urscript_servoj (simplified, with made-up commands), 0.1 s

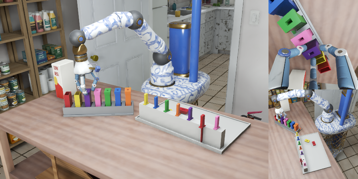R joints 4 38 -13 66 11 80 10, 596 -97 1093, -4 5 -100, 90 -44 -6, 42, tips 0 -29 146, 25 15 146, -25 15 146. Torso joints 580. Base. Camera 1478 846 1611, -74 -55 -38, -59 81 -4
servoj([0.0670, 0.6671, -0.2325, 1.1501, 0.1846, 1.3976, 0.1661])
rq_move(179)
set_thumb([0.000, -0.029, 0.146])
set_index([0.025, 0.015, 0.146])
set_middle([-0.025, 0.015, 0.146])
set_torso([0.580])
set_base([0.000, 0.000, 0.0000])

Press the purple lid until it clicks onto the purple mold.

servoj([0.0691, 0.6609, -0.2332, 1.1211, 0.1826, 1.4315, 0.1695])
rq_move(178)
set_index([0.025, 0.014, 0.146])
set_base([0.000, 0.000, -0.0001])
